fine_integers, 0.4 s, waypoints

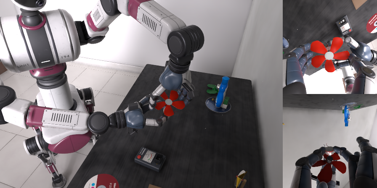R 695 332 176, 19 98 -1, -98 19 0, 16, tips 0 -19 143, 23 77 145, 0 15 146, -23 77 145. L 704 335 226, -19 -3 -98, -1 -100 3, 98, tips 0 62 145, 23 -57 146, 0 -55 147, -23 -56 146. Camera 1170 13 686, -72 34 -61, 44 90 -1
69495,33195,17616,-10733,13045,10645,1623,0,-1864,14323,2303,7731,14504,0,1529,14570,-2303,7731,14504,70353,33550,22606,30966,-233,-2945,9838,0,6157,14514,2303,-5709,14594,0,-5451,14653,-2303,-5613,14598

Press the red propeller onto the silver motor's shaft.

69524,33164,17664,-10729,13039,10643,126,0,2042,11769,2303,7812,14510,0,-3968,9272,-2303,7812,14510,70306,33536,21600,30976,-238,-2936,8351,0,5744,14576,2303,-5484,14616,0,-5467,14650,-2303,-5259,14632
